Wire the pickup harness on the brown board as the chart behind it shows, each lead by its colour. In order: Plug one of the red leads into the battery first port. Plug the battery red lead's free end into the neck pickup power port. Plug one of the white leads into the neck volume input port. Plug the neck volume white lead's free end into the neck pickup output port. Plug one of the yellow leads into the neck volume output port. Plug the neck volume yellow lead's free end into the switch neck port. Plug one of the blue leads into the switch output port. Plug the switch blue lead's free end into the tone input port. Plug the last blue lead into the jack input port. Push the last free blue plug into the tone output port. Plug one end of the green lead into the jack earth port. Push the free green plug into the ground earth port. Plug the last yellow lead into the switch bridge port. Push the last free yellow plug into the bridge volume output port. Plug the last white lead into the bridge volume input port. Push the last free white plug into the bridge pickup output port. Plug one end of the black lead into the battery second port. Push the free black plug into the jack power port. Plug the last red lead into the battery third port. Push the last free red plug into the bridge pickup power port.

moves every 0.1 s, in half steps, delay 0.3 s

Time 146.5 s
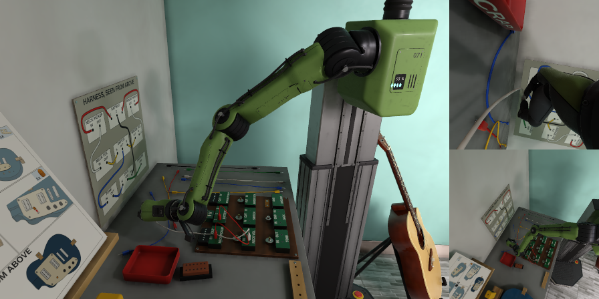C522 R434637455472544585404487475000t517535606i519555609m506544567r490542559e501562458

R502446500e497450503
R500450500e498454501
R500454500e500456500
R500454500e500456500
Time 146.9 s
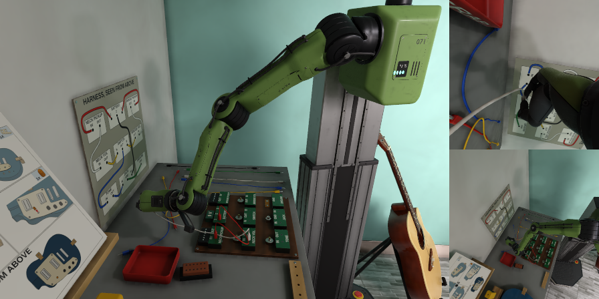C522 R434627455471544585404487474000t517535606i519555609m506544567r490542559e501554459

R502460500e502460500
R502474500e502470499
Re502488499
R500500500
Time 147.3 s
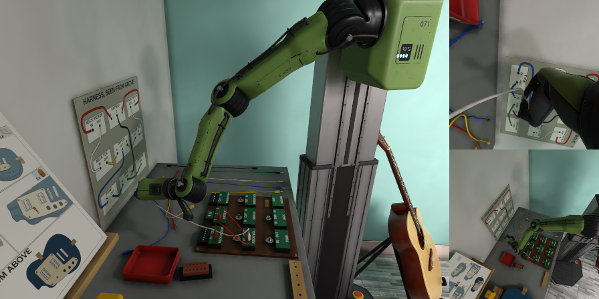C522 R434618455471544585404487474000t517535606i519555609m506544567r490542559e501543459

hold
hold
hold
hold
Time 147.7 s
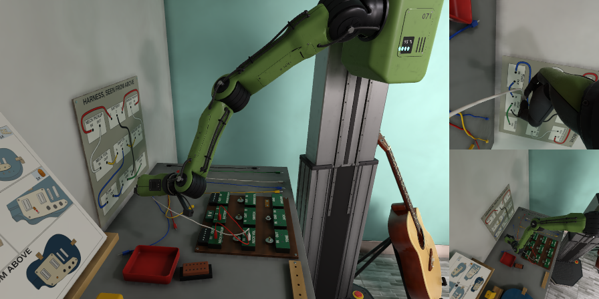C522 R434616455472544585404487475000t517535606i519555609m506544567r490542559e501540458

R504490499507492496500i500495497m500500501r500500501
R507482498513482491500t500506498i501493495
R512478495515476489500t501509496i502490493m500501499r500500499
R516478494518474486500m500501497r500501497
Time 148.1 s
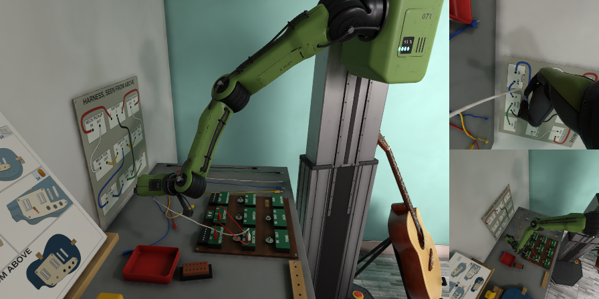C522 R434615455471544585404488474000t517535606i519555609m506544567r490542559e501540458

R520484493518474484500t501510496i502489493m500500497
R520488493516474484500m500500497r500501498
R523494491515474483500m500501498r500501498
R523498489513474481500
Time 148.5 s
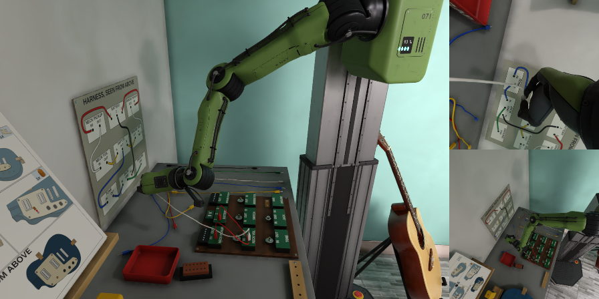C522 R437610453457535583412503453000t517535606i520555608m506544565r490542558e496531464

R523504489509472480500
R523510489506474477500
R521520489504476476500
R518526486500476473500
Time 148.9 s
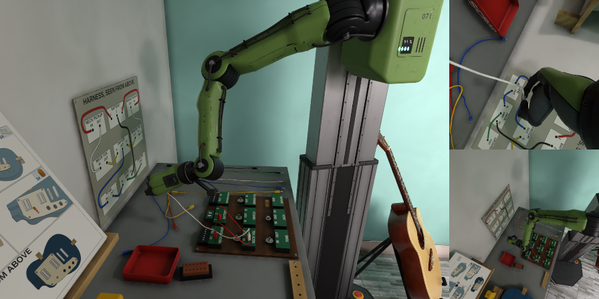C522 R441609451446534577423518439000t517536606i521554608m506545563r490543556e494525466

R516530485497478472500
R514534485493480471500t501510495i500489493
R512536484489484468500
R510536484487486468500t502510495
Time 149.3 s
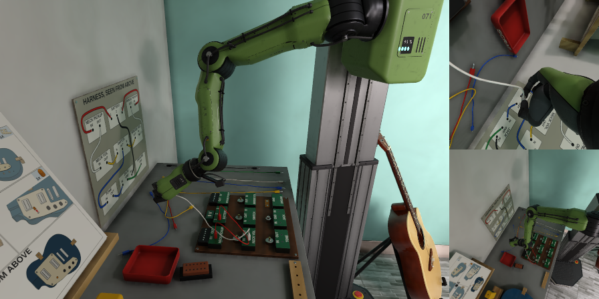C522 R445614448439543567441532426000t517536606i521554608m506545563r490543556e491518467

R510534484485488469500t502512494i501487491
R512532484485492469500t503514492i502485489
R512530484483492469500t503516491i502483488
R512526486484494467500t503515492i503485489
